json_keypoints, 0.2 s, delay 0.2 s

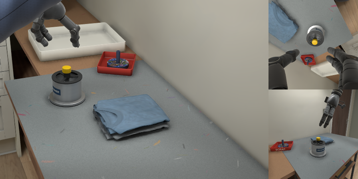R 625 -137 242, 38 6 -92, -35 93 -8, 89, tips 0 -57 176, 15 55 178, -15 55 178. Camera -199 -1181 776, 67 57 -48, 67 -74 5
{"arm": {"points": [579.8, -144.6, 352.7, 644.2, -188.4, 246.2, 606.2, -86.1, 237.5], "thumb": [0.0, -56.8, 176.4], "index": [15.2, 55.2, 177.9], "middle": [-15.2, 55.2, 178.2]}}

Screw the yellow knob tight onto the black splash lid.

{"arm": {"points": [552.9, -149.3, 370.2, 634.0, -189.4, 274.2, 593.6, -88.5, 260.4], "thumb": [0.0, -56.8, 176.3], "index": [15.2, 55.0, 178.0], "middle": [-15.2, 55.3, 178.0]}}
